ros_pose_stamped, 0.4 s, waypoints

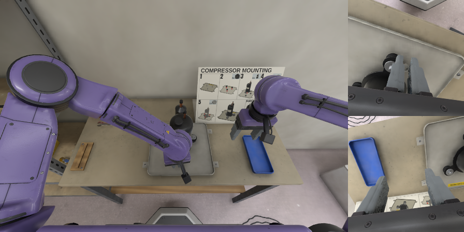R 391 -252 212, 0 0 -100, -1 100 0, 66. L 344 -10 54, 7 1 -100, -15 99 0, 12. Base. Head 0 52. Camera 125 0 666, 62 0 -79, 0 -100 0
right_pose: {position: {x: 0.3912, y: -0.2521, z: 0.2118}, orientation: {x: -0.004, y: 1.000, z: 0.001, w: 0.001}}
right_gripper: {position: 0.0659}
left_pose: {position: {x: 0.3436, y: -0.0100, z: 0.0544}, orientation: {x: -0.078, y: 0.996, z: 0.001, w: 0.036}}
left_gripper: {position: 0.0124}
base: {forward: 0.0000, left: 0.0000, turn_left: 0.000}
head: {pan: -0.001, tilt: 0.908}

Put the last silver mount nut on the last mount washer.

right_pose: {position: {x: 0.3917, y: -0.2520, z: 0.2117}, orientation: {x: -0.004, y: 1.000, z: 0.001, w: 0.001}}
left_pose: {position: {x: 0.3633, y: -0.0315, z: 0.0594}, orientation: {x: -0.003, y: 0.999, z: 0.002, w: 0.052}}
left_gripper: {position: 0.0087}
base: {forward: 0.0001, left: 0.0000, turn_left: 0.000}
head: {pan: 0.002, tilt: 0.905}
